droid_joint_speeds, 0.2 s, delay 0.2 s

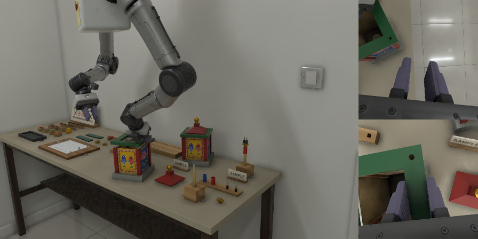R joints 29 19 -125 95 -26 -55 -95, 139 5 175, 35 47 -81, 80 -60 0, 27. L joints 7 37 -125 120 -44 -62 -124, -73 65 293, 19 -56 -81, -95 -32 0, 24. Torso joints 750. Base. Camera -146 -1347 610, 31 92 -24, 94 -33 -3

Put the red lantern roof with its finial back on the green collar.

[-0.04, -0.03, 0.01, -0.14, -0.05, 0.08, 0.05, 0.99, 0.00, 0.00, 0.00, 0.00, 0.00, 0.00, 0.00, 0.75, 0.000, 0.000, 0.000, 0.00]
